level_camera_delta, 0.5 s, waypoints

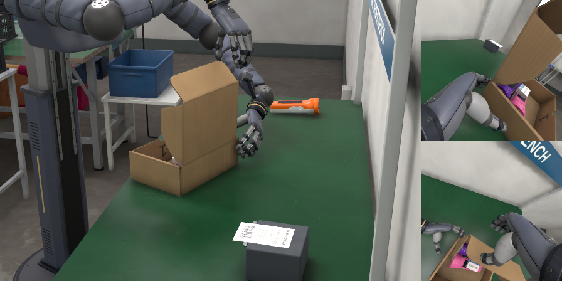R 52 392 1564, -15 98 11, 79 19 -59, 65, tips 15 7 124, 21 87 125, 4 87 125, -12 87 122, -27 89 109. L 51 659 1639, -78 47 -42, -48 0 88, 96, tips 15 12 123, 21 -106 124, 4 -106 126, -13 -107 122, -28 -104 102. Base. Camera 1478, 0 37 93, 100 1 0

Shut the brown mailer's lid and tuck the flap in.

R460551530500500501499t500500500i500500500m500501500r500501500l500501500 L492498505500499500500t500500500i500500500m500500500r500500500l500501500 B500500500
